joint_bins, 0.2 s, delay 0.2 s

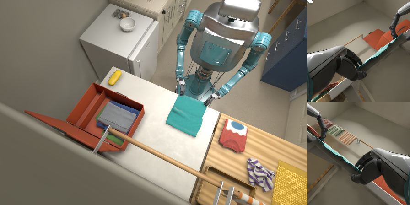R joints -11 14 -21 91 2 27 4, 426 -107 -5, 79 35 -50, 46 20 87, 29, tips 15 24 124, 21 68 126, 4 68 126. L joints -12 13 -21 92 2 27 3, 424 104 -5, 79 -35 -50, -46 20 -86, 25, tips 16 -27 125, 21 -67 126, 4 -68 126. Torso joints 317. Base. Camera 1129 -52 1278, -38 -17 -91, -44 90 2

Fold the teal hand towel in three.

128 128 128 129 128 128 127 41 128 130 128 128 127 128 128 126 128 128 128 128 130 128 126 128 24 127 126 128 128 131 127 128 131 128 128 128 128 128
